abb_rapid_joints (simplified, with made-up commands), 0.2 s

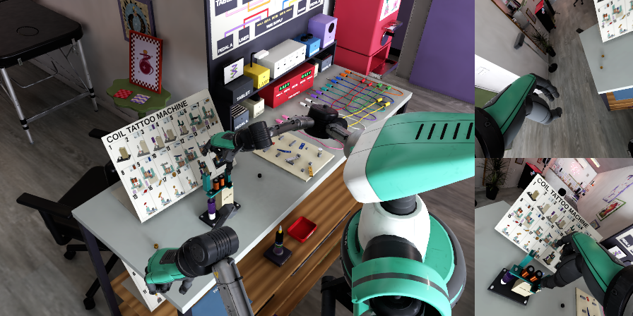R joints 75 56 -55 124 38 -105 75, 508 -240 1101, 21 -11 -97, 86 -45 24, 56, tips 15 0 125, 15 97 126, 6 44 75, -10 40 66, -21 39 60. L joints 84 63 -41 113 78 -98 32, 470 255 1197, 0 0 -100, -98 18 0, 21, tips 15 -29 124, 24 -65 125, 6 -65 126, -10 -40 66, -21 -40 59. Torso joints 276. Base. Camera 244 708 1950, 16 -75 -65, -98 -21 0
T_ROB_R: MoveAbsJ [75.1,56.5,-55.3,124.5,37.8,-104.6,75.2], v10, fine, tool0;
T_ROB_R: g_MoveTo 55.8;
T_ROB_R: Set_thumb [15.0,-0.3,125.1];
T_ROB_R: Set_index [14.9,97.2,125.7];
T_ROB_R: Set_middle [6.2,43.7,74.6];
T_ROB_R: Set_ring [-9.8,40.1,65.9];
T_ROB_R: Set_little [-21.0,39.0,59.6];
T_ROB_L: MoveAbsJ [83.9,62.5,-41.0,112.9,77.9,-97.8,32.2], v10, fine, tool0;
T_ROB_L: g_MoveTo 21.5;
T_ROB_L: Set_thumb [14.9,-28.6,124.2];
T_ROB_L: Set_index [23.8,-65.1,125.1];
T_ROB_L: Set_middle [5.9,-65.1,125.6];
T_ROB_L: Set_ring [-9.6,-40.2,65.9];
T_ROB_L: Set_little [-21.0,-39.6,59.2];
Set_torso [275.9];
Set_base [0.0,0.0,0.0];

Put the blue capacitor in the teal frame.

T_ROB_R: MoveAbsJ [75.5,61.1,-51.4,122.8,45.0,-98.0,65.8], v150, fine, tool0;
T_ROB_R: g_MoveTo 44.0;
T_ROB_R: Set_thumb [15.0,7.7,124.1];
T_ROB_R: Set_index [14.9,86.2,124.8];
T_ROB_R: Set_middle [6.2,43.4,75.4];
T_ROB_R: Set_ring [-9.9,40.3,65.7];
T_ROB_R: Set_little [-20.7,39.0,59.6];
T_ROB_L: MoveAbsJ [83.9,62.5,-41.0,112.9,77.8,-97.8,32.3], v10, fine, tool0;
T_ROB_L: g_MoveTo 21.6;
T_ROB_L: Set_thumb [14.7,-28.6,124.2];
T_ROB_L: Set_middle [5.8,-65.1,125.6];
T_ROB_L: Set_ring [-9.7,-40.1,65.8];
T_ROB_L: Set_little [-20.8,-39.6,59.2];
